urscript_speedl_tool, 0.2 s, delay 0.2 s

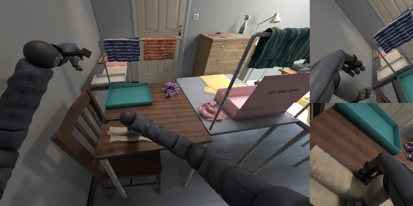R -135 559 450, 0 100 0, -10 0 100, 45, tips 16 -2 124, 21 59 126, 4 57 125, -13 53 122, -28 54 109. L -336 207 530, -13 82 56, 20 58 -79, 39, tips 15 -20 124, 21 -74 125, 4 -74 125, -13 -75 122, -28 -76 110. Base. Head -9 40. Camera 1358, 0 64 77, 100 0 0

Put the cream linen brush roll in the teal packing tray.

speedl(in_tool([0.000, 0.000, 0.000, 0.00, 0.00, 0.00]), a=5) # right
rq_move(184) # right
set_thumb([0.000, 0.000, 0.000]) # right
set_index([0.000, 0.000, 0.000]) # right
set_middle([0.000, 0.000, 0.000]) # right
set_ring([0.000, 0.000, 0.000]) # right
set_little([0.000, 0.000, 0.000]) # right
speedl(in_tool([0.000, 0.000, 0.000, 0.00, 0.00, 0.00]), a=5) # left
rq_move(150) # left
set_thumb([0.000, 0.000, 0.000]) # left
set_index([0.000, 0.000, 0.000]) # left
set_middle([0.000, 0.000, 0.000]) # left
set_ring([0.000, 0.000, 0.000]) # left
set_little([0.000, 0.000, 0.000]) # left
set_base([0.000, 0.000, 0.00])
set_head([0.00, 0.00])
